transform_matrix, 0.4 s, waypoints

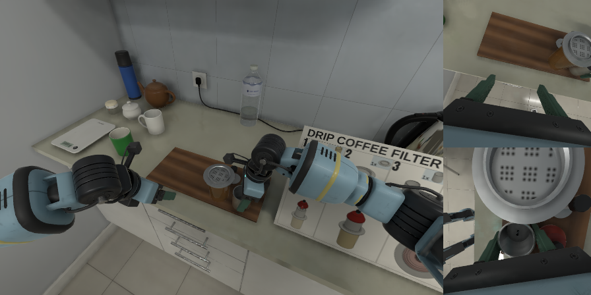R 471 -72 919, 3 25 -97, 99 -15 0, 60. L 457 173 988, 51 -23 -83, -42 -91 0, 88. Base. Camera 111 -2 1441, 76 -2 -65, -2 -100 0
right matrix: 0.143 0.989 0.033 0.471 0.957 -0.146 0.251 -0.072 0.253 -0.005 -0.967 0.919; gripper: 0.060
left matrix: 0.753 -0.419 0.507 0.457 -0.350 -0.908 -0.232 0.173 0.557 -0.002 -0.830 0.988; gripper: 0.088
base: 0.000 0.000 0.000

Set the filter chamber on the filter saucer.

right matrix: 0.143 0.989 0.033 0.470 0.957 -0.147 0.251 -0.075 0.253 -0.004 -0.967 0.929; gripper: 0.048
